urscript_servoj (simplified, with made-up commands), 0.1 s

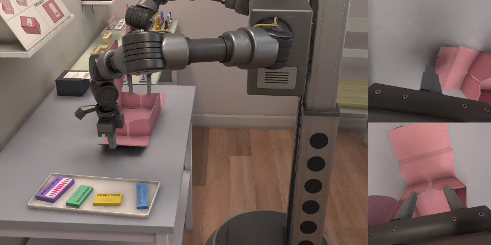R joints 101 15 -115 94 -67 9 78, 538 -136 81, 1 0 -100, -100 1 -1, 61. L joints 100 35 -120 95 -55 12 -30, 549 253 52, 1 -20 -98, 1 -98 20, 0. Torso joints 682. Base. Camera 149 1578 798, 11 -89 -44, -99 -12 -2
right: servoj([1.7690, 0.2678, -2.0125, 1.6374, -1.1724, 0.1600, 1.3677])
right: rq_move(114)
left: servoj([1.7393, 0.6191, -2.1011, 1.6505, -0.9549, 0.2047, -0.5151])
left: rq_move(255)
set_torso([0.682])
set_base([0.000, 0.000, 0.0000])

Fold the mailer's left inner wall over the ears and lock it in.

right: servoj([1.7502, 0.2626, -2.0222, 1.6157, -1.1625, 0.1625, 1.3500])
right: rq_move(112)
left: servoj([1.6993, 0.7086, -2.0227, 1.6570, -0.8399, 0.2947, -0.5607])
set_torso([0.681])
set_base([0.000, 0.000, 0.0002])
